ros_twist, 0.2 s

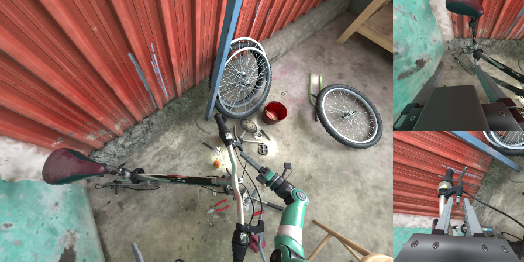R 312 -272 636, 93 31 -20, -12 -27 -96, 25. L 163 279 674, 68 33 -66, 44 -90 0, 80. Base. Camera 251 -23 1326, 33 -15 -93, -41 -91 0

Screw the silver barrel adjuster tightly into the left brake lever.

right_twist: {linear: {x: -0.002, y: 0.004, z: 0.000}, angular: {x: -2.18, y: 0.28, z: 0.16}}
right_gripper: {position: 0.025}
left_twist: {linear: {x: 0.000, y: 0.000, z: 0.000}, angular: {x: 0.00, y: 0.00, z: 0.00}}
left_gripper: {position: 0.080}
cmd_vel: {linear: {x: 0.000, y: 0.000}, angular: {z: 0.00}}
